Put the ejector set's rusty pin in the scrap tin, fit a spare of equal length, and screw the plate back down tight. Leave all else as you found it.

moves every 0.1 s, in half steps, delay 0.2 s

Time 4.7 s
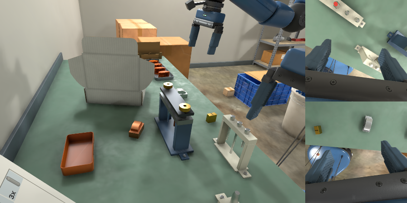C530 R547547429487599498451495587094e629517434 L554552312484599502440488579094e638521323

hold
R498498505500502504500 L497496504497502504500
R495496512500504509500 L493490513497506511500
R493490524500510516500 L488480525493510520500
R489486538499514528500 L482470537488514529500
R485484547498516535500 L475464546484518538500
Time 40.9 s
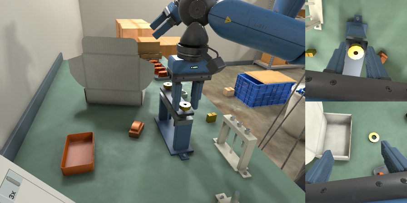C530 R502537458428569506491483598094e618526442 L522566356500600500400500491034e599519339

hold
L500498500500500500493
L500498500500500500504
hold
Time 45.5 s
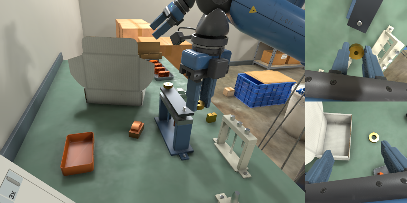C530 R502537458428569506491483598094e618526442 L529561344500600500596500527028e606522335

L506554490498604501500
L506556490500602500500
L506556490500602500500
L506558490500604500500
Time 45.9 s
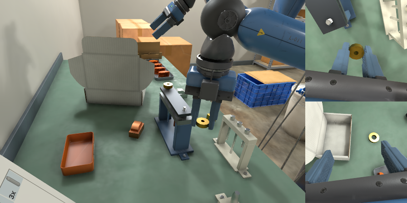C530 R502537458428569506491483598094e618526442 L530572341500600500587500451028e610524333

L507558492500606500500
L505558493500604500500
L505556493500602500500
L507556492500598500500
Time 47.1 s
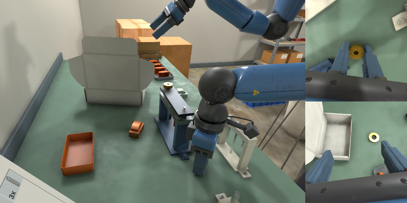C530 R502537458428569506491483598094e618526442 L533600337500600500455500411039e611524332

hold
L500490500
L501476502500504500500
L498454508500518500500
L495434516500538500500
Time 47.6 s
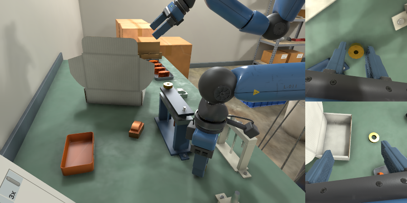C530 R502537458428569506491483598094e618526442 L533598337500600500454500411039e611524333

L493418524500562500500
L489410531500582500500
L485406535500592500500
L486406537499594498500
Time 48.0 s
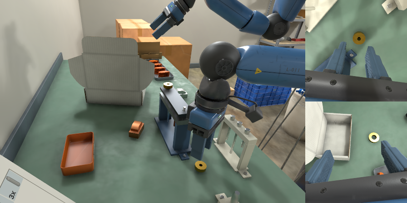C530 R502537458428569506491483598094e618526442 L531583341500600500426500433039e611524334

L485404540499598498500
L484408543500600500500
L480430552500598500500
L476456565499596498500
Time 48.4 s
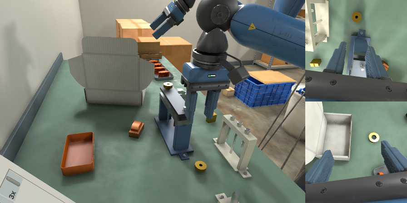C530 R502537458428569506491483598094e618526442 L528562349500600500400500500039e604521337

L470484580499596498500
L465502592502596499503
L463512595502596499500
L465512594501594502504
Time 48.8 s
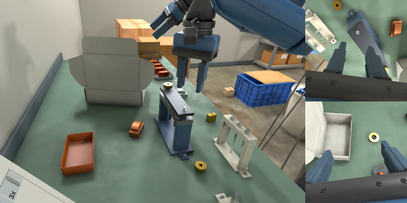C530 R502537458428569506491482598094e618526442 L523555365500600499426501567039e595516345

L468514588501586502500
L474516573500574500500
L483516548503550501500
L491512525503526501500
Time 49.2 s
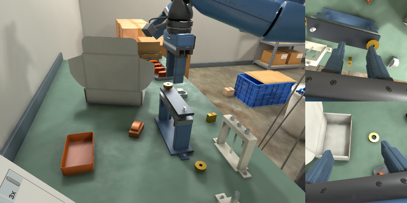C530 R502537458428569506491483598094e618526442 L516558385500600499485501599043e587509354

L497508506
hold
hold
L500498500
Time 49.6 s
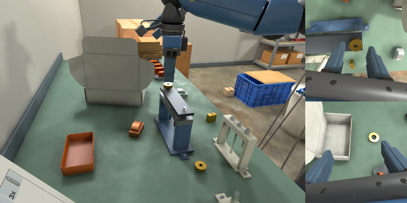C530 R502537458428569506491483598094e618526442 L514560390500600500503500600043e586507356

L501500502
L501506502500502500500
L500516500500502500497
L500524500
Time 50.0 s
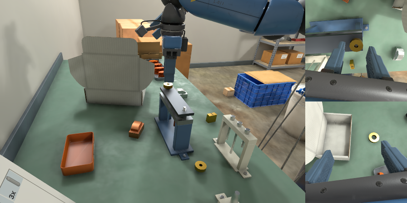C530 R502537458428569506491483598094e618526442 L514560390500600500503500600043e586507356

L502528499
L502524499
L500516500
L500508500
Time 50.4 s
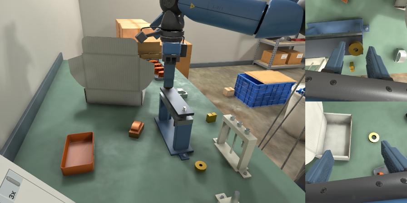C530 R502537458428569506491483598094e618526442 L514566390500600500503500600040e586508356

hold
hold
L500498500500500500460
hold
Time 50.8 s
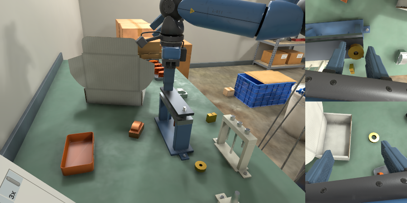C530 R502537458428569506491483598094e618526442 L514567390500600500503500600040e586508356

hold
hold
hold
hold
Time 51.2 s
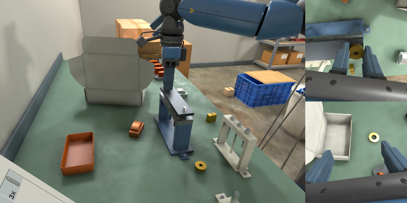C530 R502537458428569506491483598094e618526442 L514567390500600500503500600028e586508356

L500500500500456500500
L500500500500412500500
L501500502500398500500
L501500502500398500500
L501500502498396501500
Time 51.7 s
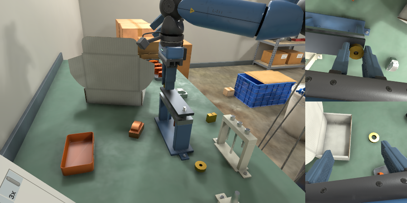C530 R502537458428569506491483598094e618526442 L514567390500600500462500593028e586508356

L501500502498396501500
L501500502500396500500
L501500502500396500500
L501500502500396500500
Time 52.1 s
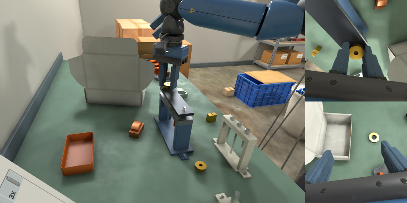C530 R502537458428569506491483598094e618526442 L514567390500600500408500539028e586508356

L499500503500396500500
L499500503500396500500
L499500503500396500500
L499500503500396500500
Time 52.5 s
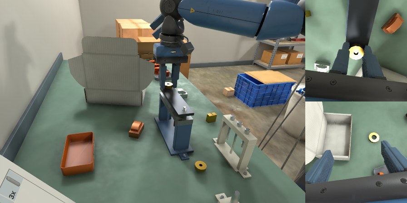C530 R502537458428569506491483598094e618526442 L514567390500600500408500462028e586508356

L498500501500396500500
L498500501500396500500
L498500501500396500500
L498500501500396500500
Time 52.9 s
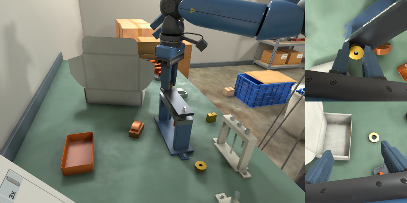C530 R503537458428569506491483598094e618526442 L514567390500600500471500404028e586508356

L498500501500396500500
L498500501500396500500
L498500501500396500500
L498500501500396500500
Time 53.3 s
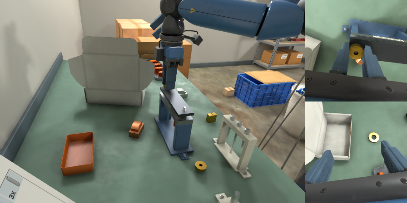C530 R503537458428569506491483598094e618526442 L514567390500600500538500408028e586508356

L498500501500396500500
L498500501500396500500
L500500500500396500500
L500500500500396500500
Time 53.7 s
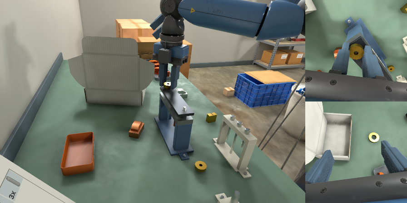C530 R502537458428569506491483598094e618526442 L514567390500600501596500472028e586508356

L500500500500396500500
L500500500500396500500
L500500500500400500511
L500500500500422500500
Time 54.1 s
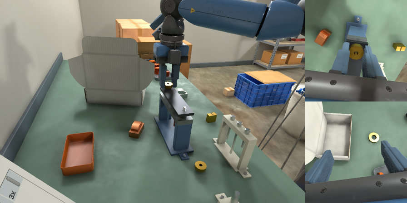C530 R502537458428569506491483598094e618526442 L514567390500600500588500548028e586508356

L500500500500448500500
L500500500500474500500
hold
hold
